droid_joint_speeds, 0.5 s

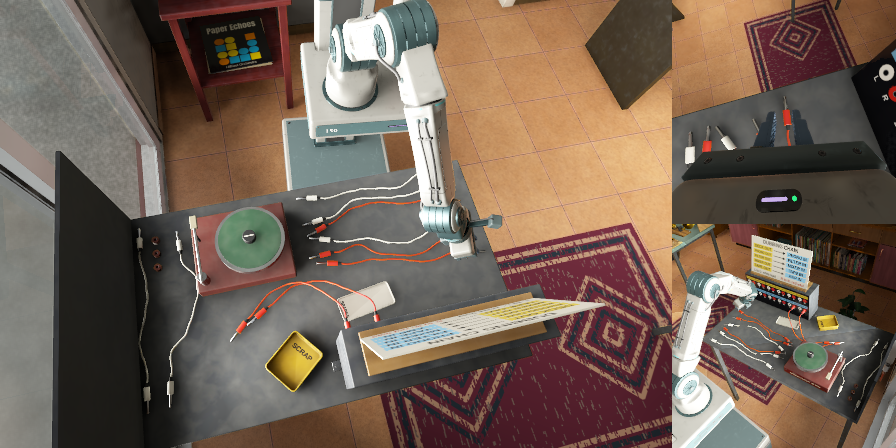R joints -5 36 8 100 45 43 -107, 585 230 56, 5 58 -82, 100 -9 0, 23. Torso joints 393. Camera 882 -194 1020, -37 9 -93, 12 99 5

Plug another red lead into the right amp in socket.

[-0.01, 0.15, 0.00, -0.03, 0.05, -0.05, -0.15, 0.79, -0.001]
